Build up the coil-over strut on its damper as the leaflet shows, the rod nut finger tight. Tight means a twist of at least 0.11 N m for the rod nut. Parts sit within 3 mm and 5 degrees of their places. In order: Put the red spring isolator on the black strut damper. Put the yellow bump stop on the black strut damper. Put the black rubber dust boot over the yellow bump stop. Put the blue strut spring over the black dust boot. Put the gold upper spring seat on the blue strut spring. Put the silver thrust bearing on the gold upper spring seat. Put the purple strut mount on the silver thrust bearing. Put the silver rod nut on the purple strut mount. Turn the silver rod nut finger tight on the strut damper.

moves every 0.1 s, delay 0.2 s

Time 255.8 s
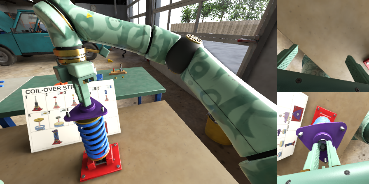C530 R460553323500600499577499437018e529518324 L401600272499600501560500580110e375538206 E467530

R501500501501554500500
R501500500501554500500e497512503
R501500500501540500500
R501500499501519500500
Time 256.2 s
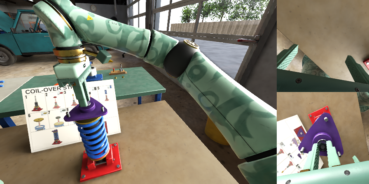C530 R460553323500600499501499400018e528521325 L401600272499600500560500580110e375538206 E467530

hold
hold
R501500499500500500513
hold
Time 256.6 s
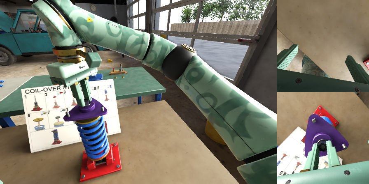C530 R460552323499600500465500406018e528523325 L401599272499600500560500580110e375538205 E467530

hold
hold
R501499500
R501499500500486500500
R501499500500464500500
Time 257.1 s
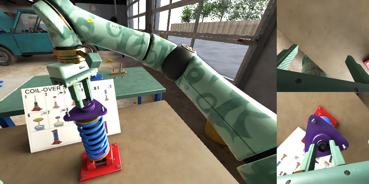C530 R460553323499600500465499406031e528523325 L401599272499600500560500580110e375538205 E467530

R500499500500449500500
R500499499500445499500
R501499499500444499500
R501499499500444500500
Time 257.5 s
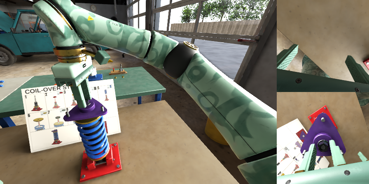C530 R460553323499600500507500400031e529521325 L401599272499600500560500580110e375538205 E467530

R501499500500444500500
R500500500500445500500
R500499500500444500500
R500499500500444500500
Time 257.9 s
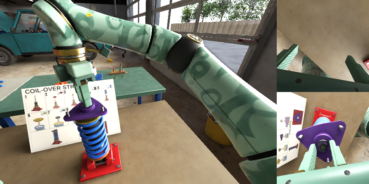C530 R460553323500600500577500436031e530517324 L401599272499600500560500580110e375538205 E467530

R501499500500444500500
R500499500500445500500
R500499500500445500500
R500499499500444500500
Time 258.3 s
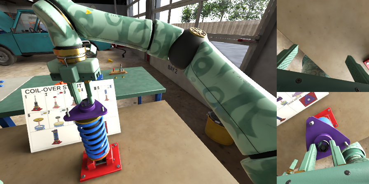C530 R460553323500600500599500511031e530514323 L401599272499600500560500580110e375538205 E467530

R501500499500444500500
R501499499500444500500
R501499500500444499500e500498499
R500499500500445499500
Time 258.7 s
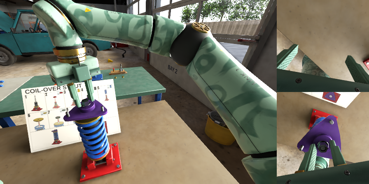C530 R460553323500600500561500579031e531511321 L401599272499600500560500580110e375538205 E467530

R500499500500444500500
R500499500500444500500
R501499500500444500500
R501500499500445500500
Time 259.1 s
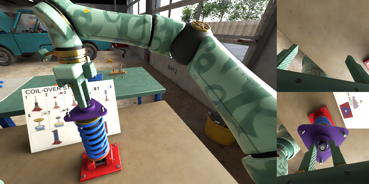C530 R459553323500600500485500599031e531511321 L401600272499600500560500580110e375538206 E467530

R501499499500444500500
R500499500500444499500
R500499500500445499500
R500500499500445499500
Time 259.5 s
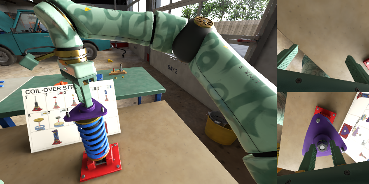C530 R460553323499600500418499557031e531509320 L401600272499600500560500580110e375538206 E467530

R501499499500458500500
R501499499500480500500
R501499499500495500500
R500500499500500500469
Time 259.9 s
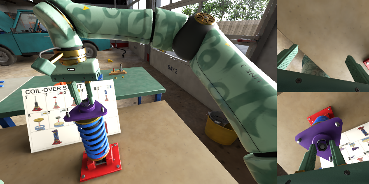C530 R460553323500600500401500488031e531508319 L401600272499600500560500580110e375538206 E467530

hold
R500499500
hold
hold
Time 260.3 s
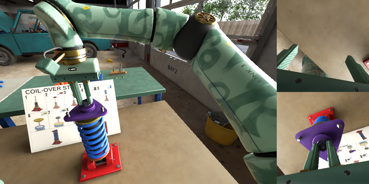C530 R460553323500600500401500483018e531508319 L401600272499600500560500580110e375538206 E467530

R500499500500514500500
R500499500500536500500
R500499500500551501500
R500499500500555501500
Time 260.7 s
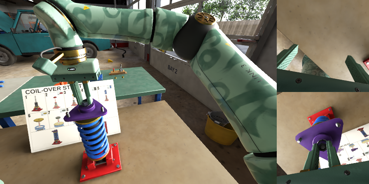C530 R460553323500600500400500497018e531508320 L401600272499600500560500580110e375538206 E467530

R500499500500556501500
R499499500501557501500e499506503
R499500500501557501500
R499500500501556501500
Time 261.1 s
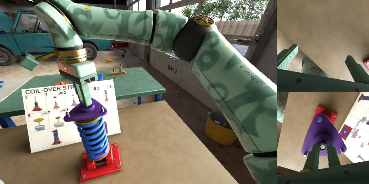C530 R460553323500600500427500569018e531509320 L401600272499600500560500580110e375538206 E467530

R499500500501556501500
R499500501501557501500
R498500501501557501500
R498500501501557501500
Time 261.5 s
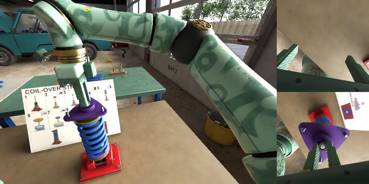C530 R460553323500600499499501600018e531510321 L401599272499600501560500580110e374538206 E467530

R498500501501556501500
R499500501502556501500
R499500502502557501500
R499500502501557501500
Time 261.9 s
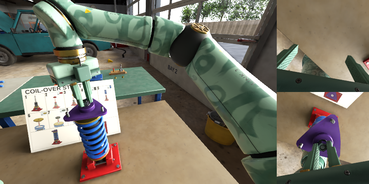C530 R460553322500600499571501570018e530512322 L401599272499600500560500580110e374538206 E467530

R499500502501557501500e497509504
R499500502501556501500
R499500502501557501500
R500500502501557500500
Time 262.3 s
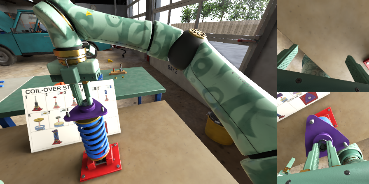C530 R460553323500600499600500497018e530515323 L401599272499600501560500580110e375538206 E467530

R500500501501557500500
R500500501501556501500
R500500501501556500500
R500500501501557500500
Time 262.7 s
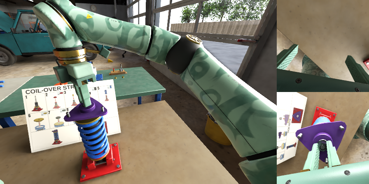C530 R460553323500600499567500426018e529518324 L401600272499600500560500580110e375538206 E467530

R501500501501556501500
R501500500501556501500
R501500500501542500500
R501500500500521500500
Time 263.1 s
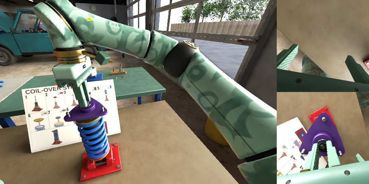C530 R460553323500600499502499400018e528521325 L401600272499600500560500580110e375538206 E467530

hold
hold
R501500499500499500513
hold
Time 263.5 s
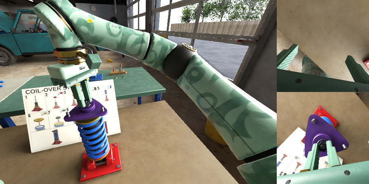C530 R460553323500600500464499407018e528523325 L401600272499600500560500580110e375538206 E467530

hold
hold
R500499500
R500499500500486500500
R500499500500465500500
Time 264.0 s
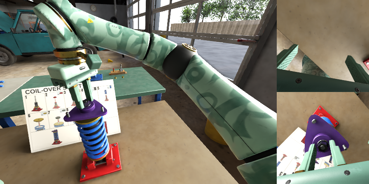C530 R460554323500600499465499406031e528523325 L401600272499600500560500580110e375538206 E467530

R501499499500450500500e501495499
R501499499500445500500
R500499500500444500500
R500499500500444500500
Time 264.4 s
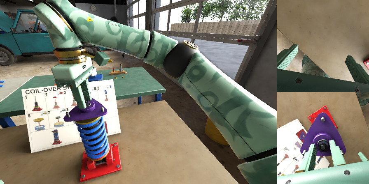C530 R460553323500600500507500400031e528521325 L401600272499600500560500580110e375538206 E467530

R501499499500444500500
R501499499500444500500
R501500500500444500500
R500499500500445500500
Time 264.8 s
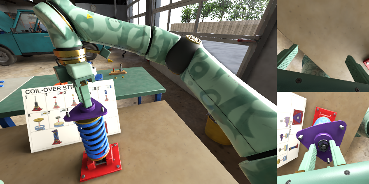C530 R460553323500600500577500436031e530518324 L401599272499600500560500580110e375538206 E467530

R500499500500445500500
R500499500501444500500
R501499500500444500500
R501499499500444499500
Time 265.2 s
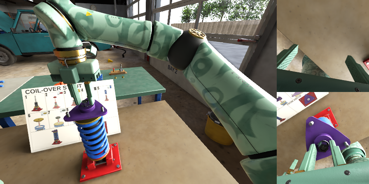C530 R460553323500600499599500511031e530514323 L401600272499600500560500580110e375538206 E467530

R501499500500444500500
R500500499500445500500
R501499500500445500500
R500499499500444500500
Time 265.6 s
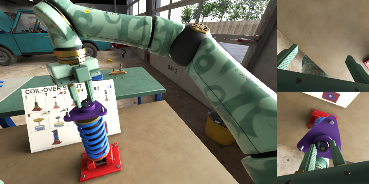C530 R460553323500600500561500579031e531512322 L401600272499600500560500580110e375538206 E467530

R500499499500444500500e500498499
R500500500500444499500
R501499500500444499500
R501499499500444500500
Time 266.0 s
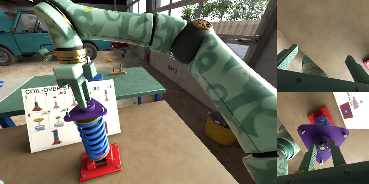C530 R460553323499600500485500599031e531510321 L401599272499600500560500580110e375538206 E467530

R501499499500444500500
R500499500500444500500
R500499500500445499500
R501499500500445499500
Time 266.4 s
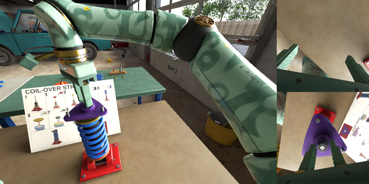C530 R460553323500600500424500565031e532509320 L401599272499600500560500580110e375538206 E467530

R501499499500458500500
R500500499500480500500
R500500500500495500500
R500500500500500500469
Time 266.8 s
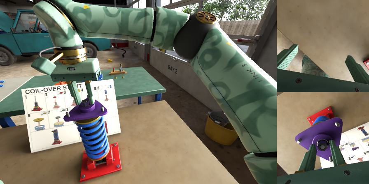C530 R460553323499600500401499488031e532507319 L401599272499600500560500580110e375538206 E467530

hold
R501499499
hold
hold
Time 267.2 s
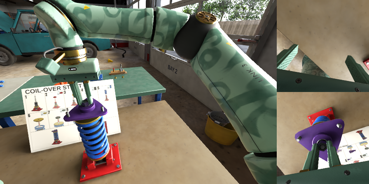C530 R460553323499600500401499483018e532507319 L401599272499600500560500580110e375538205 E467530

R500499499500514500500
R500499499500534500500
R500499499500548500500
R500499499500553501500
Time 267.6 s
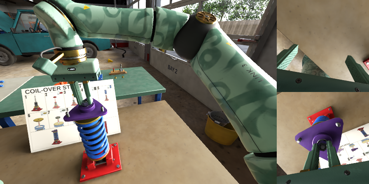C530 R460553323500600500400500497018e531507319 L401599272499600500560500580110e375538205 E467530

R499499499500554501500e499507504
R499499499500554501500
R499499499501554501500
R498499499501554501500
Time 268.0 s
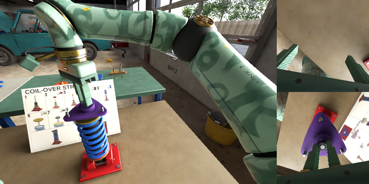C530 R460553323500600500419500559018e531509320 L401599272499600500560500580110e375538205 E467530

R498499500501554501500
R498499500501554501500
R498499501501554502500
R498499501501553501500
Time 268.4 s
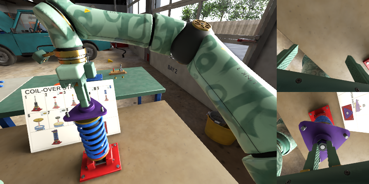C530 R460554323501600499493501600018e531511321 L401599272499600500560500580110e374538206 E467530

R498499501501554501500
R498499502502554501500
R498499502502554501500
R498499502502554501500
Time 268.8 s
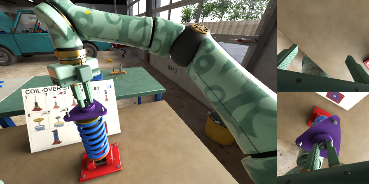C530 R460554322501600499565501576018e531512322 L401599272499600500560500580110e374538206 E467530

R498499502502554501500
R499500503502554501500
R499500503501554501500
R499500503501554501500
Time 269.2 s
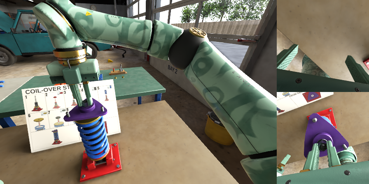C530 R460554322500600499600500509018e530514323 L401599272499600500560500580110e375538206 E467530

R500500502501554500500
R500500502501554500500
R500500502501551500500e498510503
R501500502501547500500
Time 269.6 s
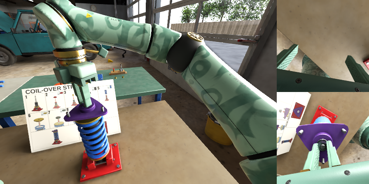C530 R460554322500600499578499437018e530517324 L401599272499600500560500580110e375538206 E467530

R501500501501539500500
R501500501501531500500
R501500501501524500500
R501500501501519500500
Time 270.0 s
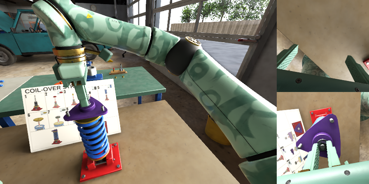C530 R460553322500600499527499404018e529519324 L401599272500600501560500580110e375538205 E467530

R502500501501514500500
R502500500501510500500
R502500500501506500500
hold
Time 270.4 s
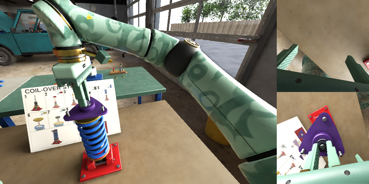C530 R460553322500600499503499400018e529520325 L401599272500600500560500580110e375538205 E467530

R501499500500499500500
hold
hold
hold
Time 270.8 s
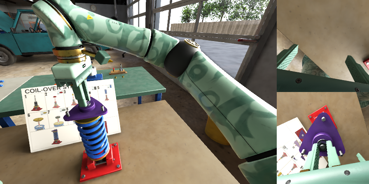C530 R460553322499600500502500400018e529520325 L401599272499600500560500580110e375538205 E467530

hold
R501499500500500500527
hold
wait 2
R500497498500500500503
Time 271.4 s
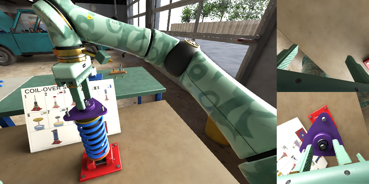C530 R460553323499600500501500400045e529520325 L401599272499600500560500580110e375538205 E467530

R501491498
R503483495500500500508
R506473488
R509468477501500500509
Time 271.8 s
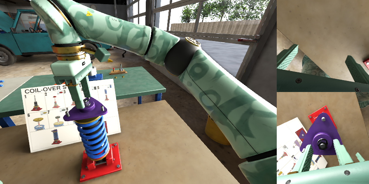C530 R460550322500600499501499400057e529519324 L401599272499600500560500580110e375538205 E467530

R514469466
R517476460500500500500
R517485462
R514492469
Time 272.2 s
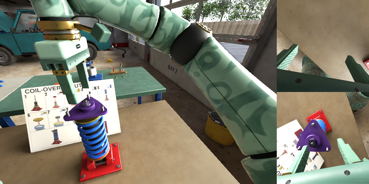C530 R464538312499600501501501400065e530511321 L401599272499600500560500580110e375538205 E467530

R510495479499500500500
R506497487
R503499494
hold
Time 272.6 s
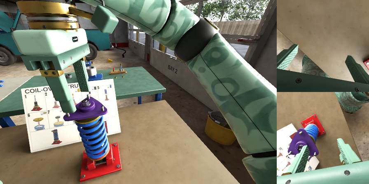C530 R469535301499600501501501400065e533509321 L401599272500600500560500580110e375538205 E467530

hold
hold
hold
hold
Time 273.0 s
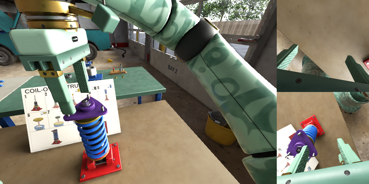C530 R470535300499600500501500400065e533510321 L401599272499600500560500580110e375538205 E467530

R500500499
hold
hold
hold
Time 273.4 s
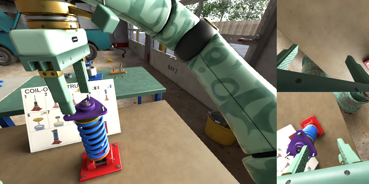C530 R470535300499600500501500400065e533510321 L401599272499600500560500580110e375538205 E467530

done
